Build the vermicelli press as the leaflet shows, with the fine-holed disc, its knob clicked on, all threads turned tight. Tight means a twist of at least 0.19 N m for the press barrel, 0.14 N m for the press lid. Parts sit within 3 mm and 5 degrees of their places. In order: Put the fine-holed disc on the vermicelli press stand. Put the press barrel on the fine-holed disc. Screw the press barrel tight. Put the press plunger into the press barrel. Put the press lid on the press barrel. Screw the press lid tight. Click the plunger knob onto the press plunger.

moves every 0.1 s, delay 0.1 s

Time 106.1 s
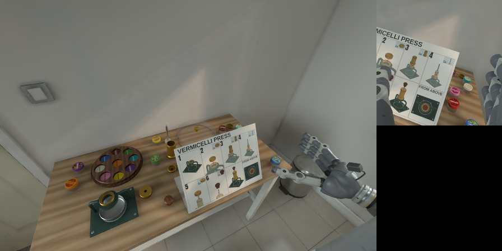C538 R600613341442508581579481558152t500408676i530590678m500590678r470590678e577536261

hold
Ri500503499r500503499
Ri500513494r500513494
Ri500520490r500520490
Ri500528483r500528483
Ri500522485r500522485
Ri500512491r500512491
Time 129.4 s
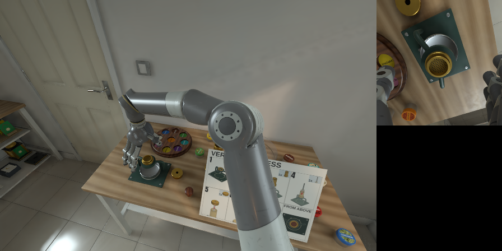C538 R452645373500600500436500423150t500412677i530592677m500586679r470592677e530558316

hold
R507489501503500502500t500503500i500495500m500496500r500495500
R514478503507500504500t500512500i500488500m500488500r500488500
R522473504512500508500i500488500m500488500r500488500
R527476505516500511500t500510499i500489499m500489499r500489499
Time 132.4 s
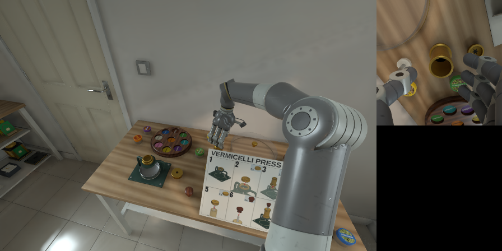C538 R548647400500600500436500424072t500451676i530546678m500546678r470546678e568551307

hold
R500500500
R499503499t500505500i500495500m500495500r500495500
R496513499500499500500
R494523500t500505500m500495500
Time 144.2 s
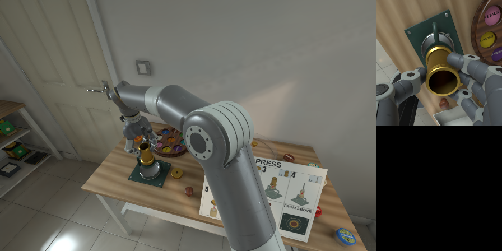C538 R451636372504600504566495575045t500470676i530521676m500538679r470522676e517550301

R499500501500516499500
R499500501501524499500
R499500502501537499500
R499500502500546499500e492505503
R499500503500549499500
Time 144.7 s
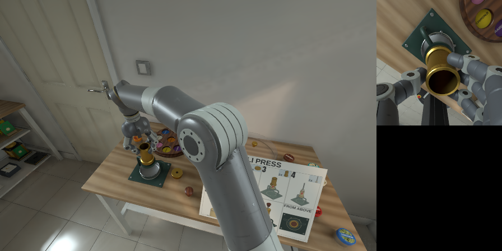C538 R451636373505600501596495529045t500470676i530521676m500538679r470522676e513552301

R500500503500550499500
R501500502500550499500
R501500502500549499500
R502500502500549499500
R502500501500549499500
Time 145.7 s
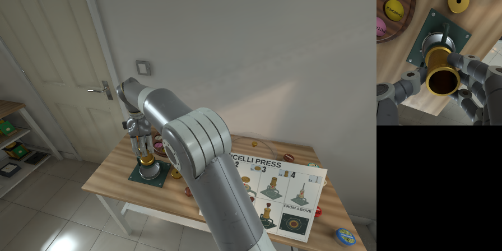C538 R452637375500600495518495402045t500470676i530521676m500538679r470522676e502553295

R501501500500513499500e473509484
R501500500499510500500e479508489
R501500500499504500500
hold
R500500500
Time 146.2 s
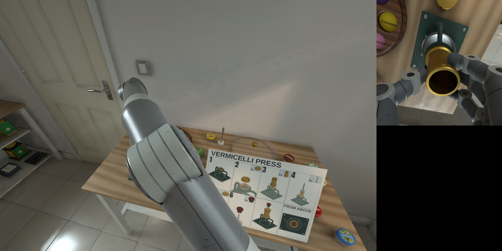C538 R452637375500600495502495400045t500470676i530521676m500538679r470522676e494556289

hold
R500498500500500500500
hold
hold
hold
R500501500499499500500t500510498m500483496r500498500
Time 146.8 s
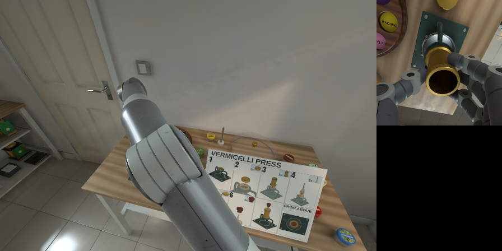C538 R452637375500600495502495400045t500470676i530521676m500538679r470522676e494556289

R500502500499497500500t500502500i500499500m500497500r500499500e496503500
R500501500499493500500t500499500i500501500m500501500r500501500e494504498
R500502500499487500500t500497500i500503500m500502500r500503500
R499502500500476500500t500496500i500504500m500503500r500504500
R499501500500465500500t500493500i500510501m500505500r500510501
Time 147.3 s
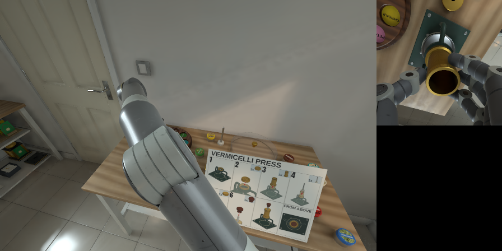C538 R452637375501600495518495402050t500467676i530523676m500540679r470524676e493557289

R499500499500457500500t500491499i500517501m500509499r500516501
R498500499500452501500i500514501m500505499r500513501
R498499498500449501500t500495500i500509501m500500499r500508501
R499499498500449500500t500498500m500495500
R500500497500449500500m500493500
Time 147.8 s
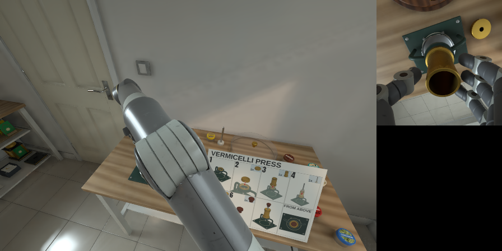C538 R451637374505600498592495461064t500458676i530539678m500545678r470539678e498555292

R500500497500448501500
R501499498500449501500
R501500498500449501500
R500500499499449501500
R501500498499449501500
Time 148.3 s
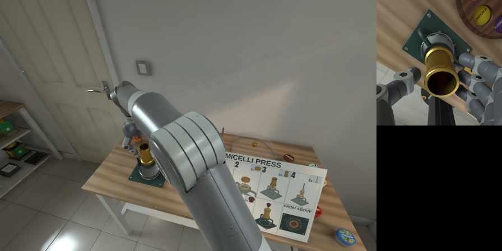C538 R451637373504600502583496556059t500458676i530539678m500540678r470539678e504551292

R502499499500449501500
R502499499500449501500
R502500500499450500500
R501500501499451500500
R501500500499451500500
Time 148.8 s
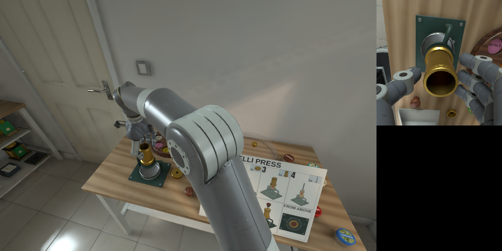C538 R452637373501600504509496600059t500458676i530539678m500540678r470539678e510549293

R501500500499451500500
R501500501499452500500
R501500501499452500500
R500500500499451500500
R500500500499451500500
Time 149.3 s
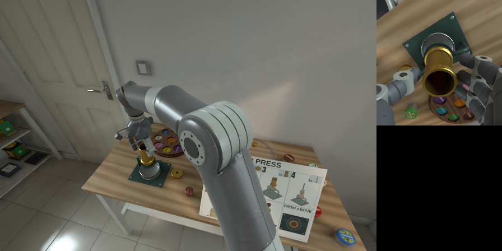C538 R452637373499600502425498566059t500458676i530539678m500540678r470539678e515549297

R500499500500451500500
R500499500500451500500
R500500500500452499500e502503505
R500500501500452499500
R499500500500451500500
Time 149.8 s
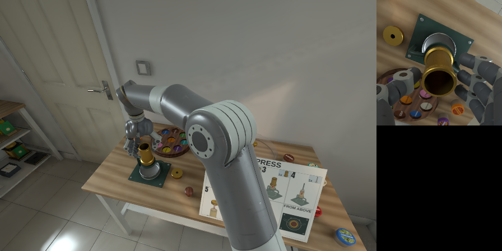C538 R452637373499600500403499477059t500458676i530539678m500540678r470539678e518550301

R500500499500449500500
R501500499500450500500
R500500500500452500500
R500500500500452500500
R500500500500451500500
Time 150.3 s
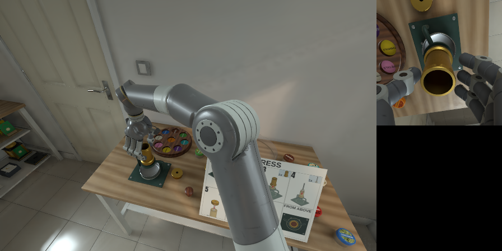C538 R452637373500600500463500407059t500458676i530539678m500540678r470539678e521551305

R501500500500455500500
R501500500500470500500
R500500500500484500500
R500500499500490500500
R501500500500491500500e508503507
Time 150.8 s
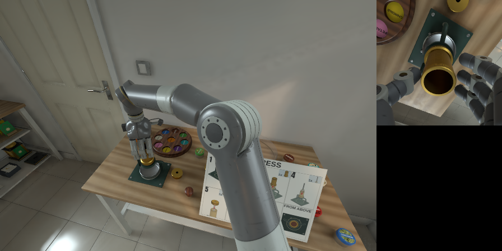C538 R452637373500600500524500403059t500458676i530539678m500540678r470539678e524552307

R501500500500491500500e515508515
R500500500500491500500e520513523
R500499500500493500500e517512519
hold
hold
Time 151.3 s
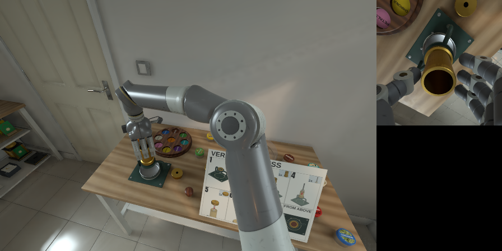C538 R452637373500600500537500407059t500458676i530539678m500540678r470539678e531556315

hold
R500500500500501500500t500501500i500499500m500498500r500499500
Rt500510500i500491500m500490500r500490500
R500500500500502500500t500512500i500489500m500488499r500488500
R500500500500504500500t500512500i500489500m500488499r500488500
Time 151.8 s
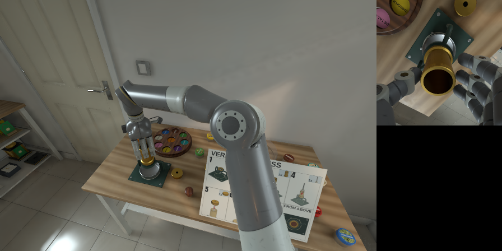C538 R452637373500600500535500406048t500463676i530533678m500534678r470532678e531557315

R500500500500507500500t500503499i500501500m500499499r500501500
R501500499500512500500t500512496i500500499m500494498r500500499
R501500499500523500500t500521493i500496498m500489497r500496498
R500500499500533500500t500523493i500493498m500487497r500493498
R500500498500542500500t500524492i500491498m500483496r500491498
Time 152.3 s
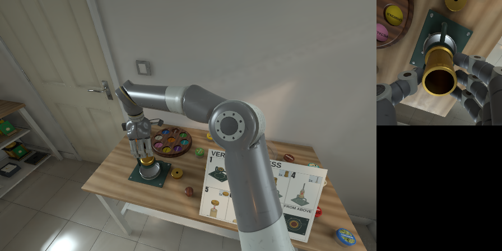C538 R452637373500600501501501400046t500466675i530527676m500535678r470526676e530556314

R500499497500548500500i500493499m500482496
R500499497500550500500t500523493m500481496r500495499
R499499497500551500500
R499499497500551500500m500480496
R498500497500551500500
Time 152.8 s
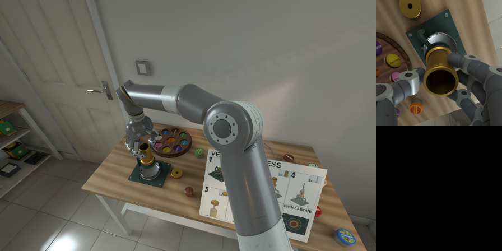C538 R452638374500600500425500434046t500467675i530521675m500536678r470520675e527554311

R497500498500551499500e494498495
R497500498500550499500
R497500498500550500500
R497500499501550500500
R497500499500551499500
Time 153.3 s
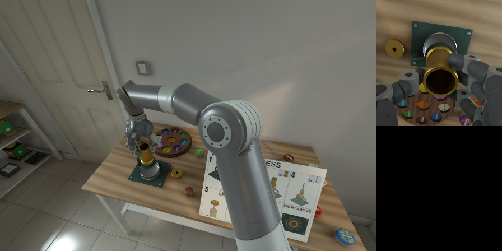C538 R452638373500600500406500534046t500467675i530521675m500536678r470519675e523552307

R497500500500551499500
R497500501500550500500
R497500501500550500500
R498500501500551499500
R498500501500548499500
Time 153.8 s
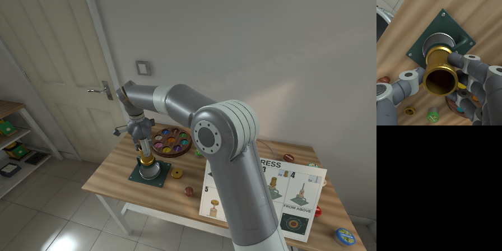C538 R452638373500600500475500597046t500467676i530521675m500536678r470519675e519551303

R498500502500536500500
R499500502500524500500
R499500502500518500500
R499500502500517500500
R500500502500517500500
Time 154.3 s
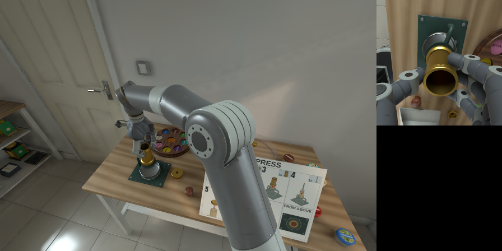C538 R452638373500600500521499598046t500467676i530521675m500536679r470519675e518550302

R500500502500516500500
R500500503500516500500
R500500503500517500500
R501500503500517500500
R501500503500517500500
